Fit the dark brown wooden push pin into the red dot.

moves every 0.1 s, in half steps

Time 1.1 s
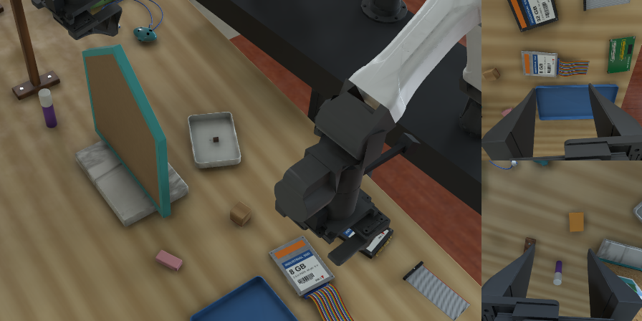C551 R446730515499600500568501427075 L547729404499600500567501426075

L500500500500500500495
L493502512499502504500
L479504530496506511488
L465508559493512519500
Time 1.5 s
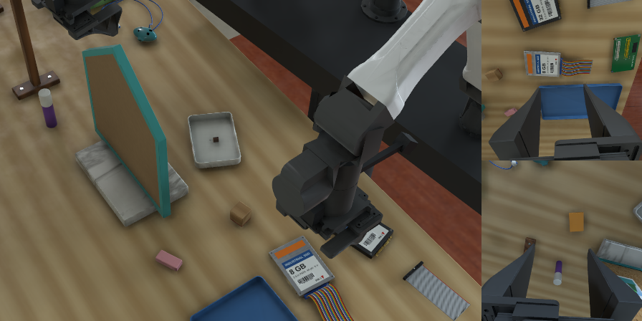C551 R446730514499600500568501427075 L545731407496600499565502424061

L450510581490518526491
L442514595486520529500
L442520597486518529491
L445524601486518529500
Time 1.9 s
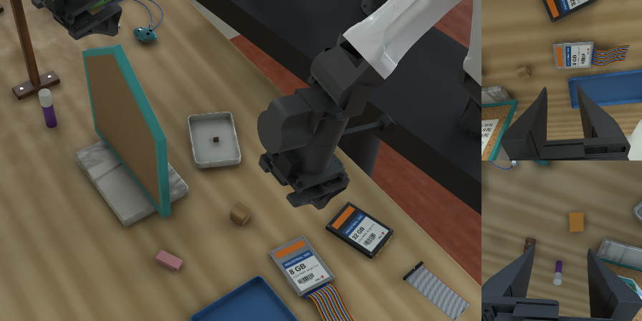C551 R446730514499600500568501427075 L535735424479597493554506416043

L449526600486518529491
L449530600486520529500
L448532598486520529490
L449540596487520527500
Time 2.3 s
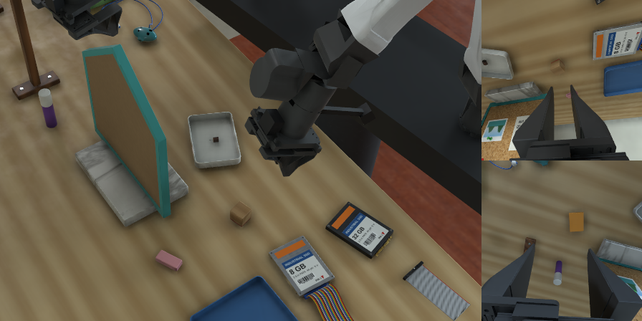C551 R446730514499600500568501427075 L525741442460591489541507409024

L451548595487518523500
L452554593487518523500
L455558592487520523500
L457560591487520523500
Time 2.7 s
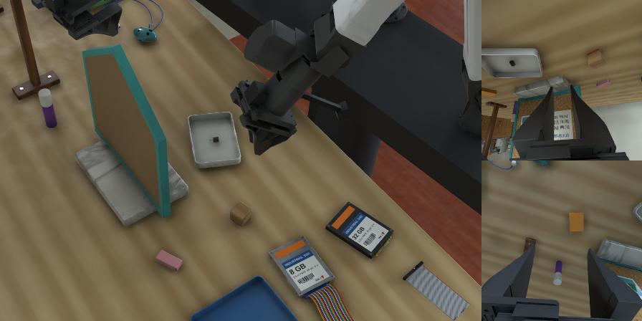C551 R446730514499600500568501427075 L514749460444582489527505404024

L458560589487520523500
L457558580487518523500
L456552571488518525500
L467542556491512518500
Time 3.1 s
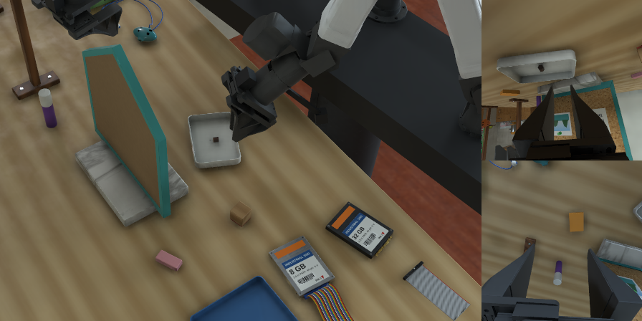C551 R446730514499600500568501427075 L505758474430571490515502401024

L478534539
L487522523497502503500
hold
hold
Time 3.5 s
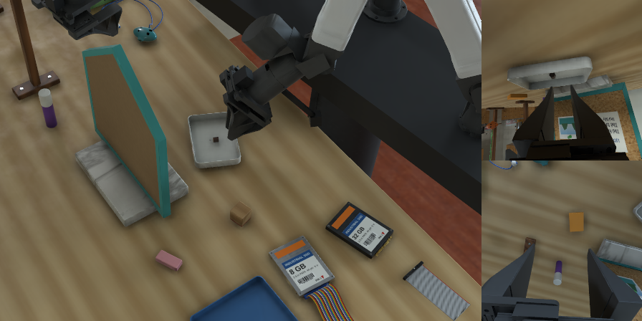C551 R446730514499600500568501427075 L504761478429570490513500401024

hold
L483506510502498505500
L472510517504498510500
L467516519506498513500
L471522514504498510500
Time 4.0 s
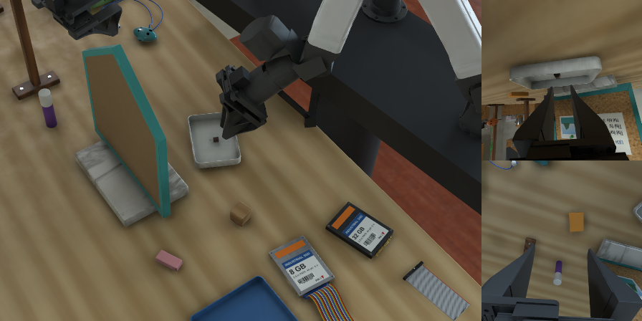C551 R446730514499600500568501427075 L501763480426567492514503401024

L486526509503498508500
L501526503
L506518502501498503500
L506512500
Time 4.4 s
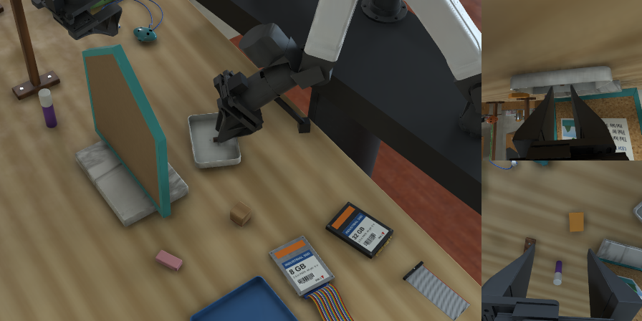C551 R446730515499600500568501427075 L500766481424564492514505401024

hold
hold
L500510500500500500500
L496514499499502502500
L494516500
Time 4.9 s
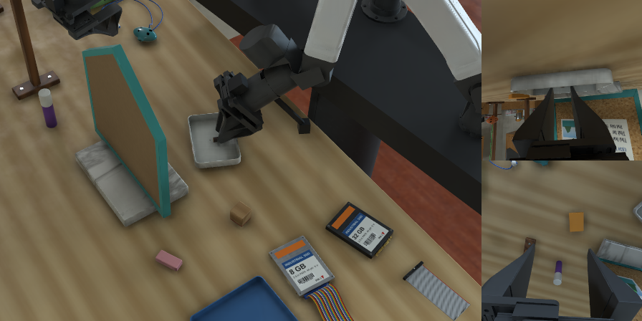C551 R446730514499600500568501427075 L500767480424564492514505401024

L492514499
L492508499
hold
hold
L495506496
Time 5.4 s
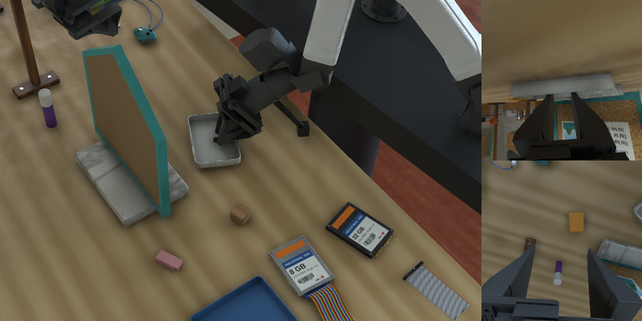C551 R446730514499600500568501427075 L499769480423564493513505401024

L496506494501502498500
L496506494
hold
hold
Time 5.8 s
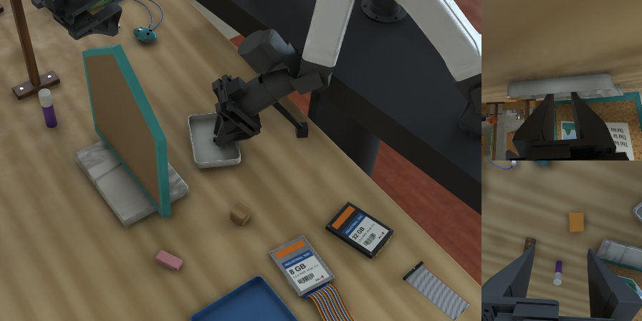C551 R446730514499600500568501427075 L499769480423564493513505401024

hold
L501504498
L500502500500502500495
hold
L501502498500500500495
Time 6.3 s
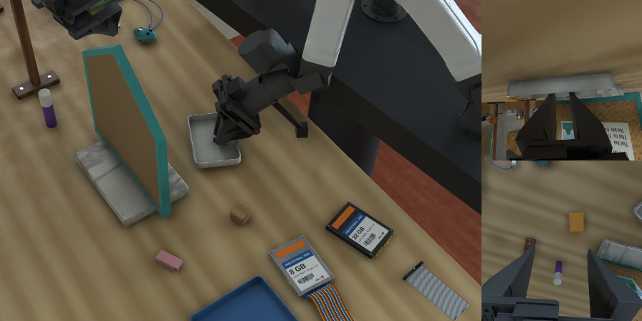C551 R446730514499600500568501427075 L499768480423564493513506401014

hold
L501502498498502499496
hold
L501502498500500500497
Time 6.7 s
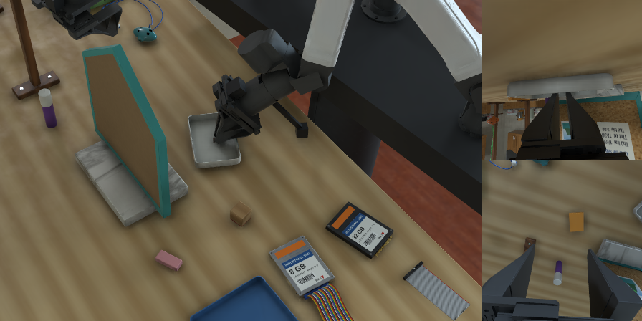C551 R446730514499600500568501427075 L499768480423564493513505401010

hold
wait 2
L504484501
L502462505
L486426507501492503500
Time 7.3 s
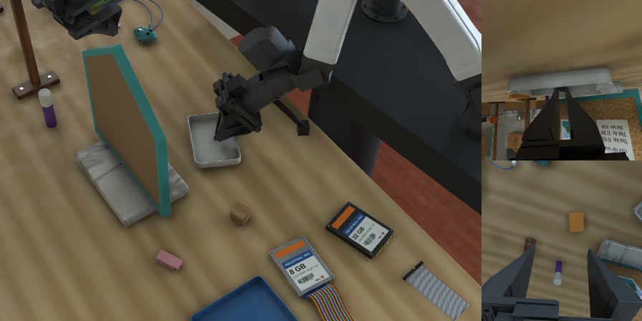C551 R446730514499600500568501427075 L499765480424564493513505401009

L465394516501484507500
L453380526501476509500
L449378531499474508500
L443386529500474506500
